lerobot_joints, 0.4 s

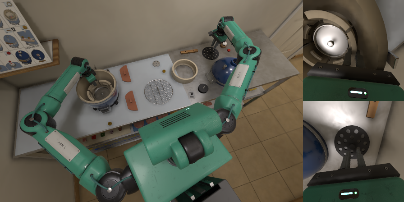R joints 101 63 -123 41 -69 78 65, 591 -773 77, 1 0 -100, 100 -1 1, 19. L joints 96 30 -103 74 -83 81 -33, 715 192 100, 2 0 -100, 97 23 1, 13. Torso joints 578. Base. Camera 63 87 940, 37 -19 -91, -48 -87 -1
{"right_j1.pos": 100.9, "right_j2.pos": 63.2, "right_j3.pos": -122.8, "right_j4.pos": 41.4, "right_j5.pos": -68.8, "right_j6.pos": 78.4, "right_j7.pos": 65.0, "right_grip.pos": 17, "left_j1.pos": 96.3, "left_j2.pos": 29.6, "left_j3.pos": -103.4, "left_j4.pos": 74.1, "left_j5.pos": -82.5, "left_j6.pos": 80.6, "left_j7.pos": -33.2, "left_grip.pos": 12, "t1.pos": 577.6, "forward.pos": 0.0, "left.pos": 0.0, "turn_left.pos": 0.0}

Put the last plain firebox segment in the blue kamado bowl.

{"right_j1.pos": 100.9, "right_j2.pos": 63.2, "right_j3.pos": -122.8, "right_j4.pos": 41.3, "right_j5.pos": -68.8, "right_j6.pos": 78.4, "right_j7.pos": 65.0, "right_grip.pos": 17, "left_j1.pos": 96.0, "left_j2.pos": 29.4, "left_j3.pos": -103.4, "left_j4.pos": 73.7, "left_j5.pos": -82.6, "left_j6.pos": 80.5, "left_j7.pos": -33.3, "left_grip.pos": 0, "t1.pos": 577.6, "forward.pos": 0.1, "left.pos": 0.1, "turn_left.pos": 0.0}
